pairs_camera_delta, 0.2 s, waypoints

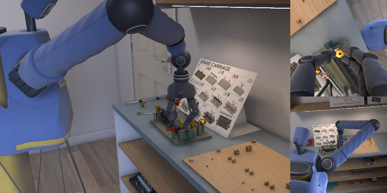R 151 105 1316, 5 95 31, -98 -1 21, 13, tips 0 -18 175, 15 17 177, -15 17 178. Base. Camera 597, -5 -95 -30

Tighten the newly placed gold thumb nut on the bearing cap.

position x=+0 y=+0 z=-2 rotation rx=+1.3 ry=+23.2 rz=+7.9 grip=-13 thumb thumb_x=+0 thumb_y=+9 thumb_z=-3 index index_x=+0 index_y=-5 index_z=-2 middle middle_x=+0 middle_y=-9 middle_z=-3 | base forward=+0 left=+0 turn_left=+0.0
